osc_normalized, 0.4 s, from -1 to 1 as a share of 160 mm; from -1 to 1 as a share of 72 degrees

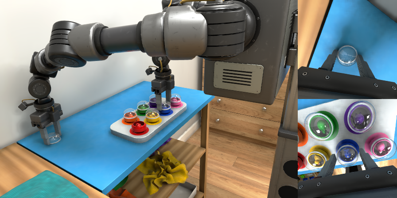R 388 -27 62, 0 0 -100, 0 -100 0, 64. L 665 343 15, 0 0 -100, 26 -97 0, 54. Base. Camera -100 757 475, 54 -75 -39, -82 -56 -6

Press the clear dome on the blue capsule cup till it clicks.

[0.000, 0.000, 0.141, 0.000, 0.000, 0.000, -0.14, -0.033, -0.026, 0.060, 0.000, 0.000, 0.000, 0.08, 0.000, 0.000, 0.000]
